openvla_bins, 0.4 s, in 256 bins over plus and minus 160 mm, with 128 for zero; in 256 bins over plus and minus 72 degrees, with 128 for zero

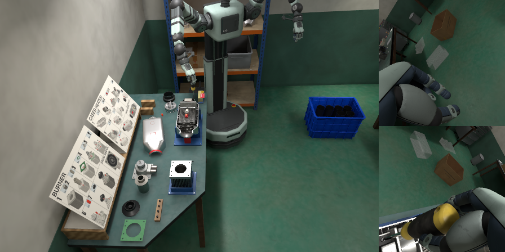R 13 -270 1692, 6 72 69, 48 58 -65, 22, tips 16 19 104, 19 58 106, 5 51 103, -8 36 47. L 722 -585 1887, 8 72 69, -8 -69 72, 5, tips 13 -26 104, 13 -52 106, 5 -36 63, -9 -34 56. Base. Camera 2060, -7 -73 -68

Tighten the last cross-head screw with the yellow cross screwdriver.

128 128 128 129 133 132 23 125 127 129 128 128 128 128 129 129 128 128 128 128 128 128 128 128 128 17 128 128 128 128 128 128 128 128 128 128 128 128 128 128 128
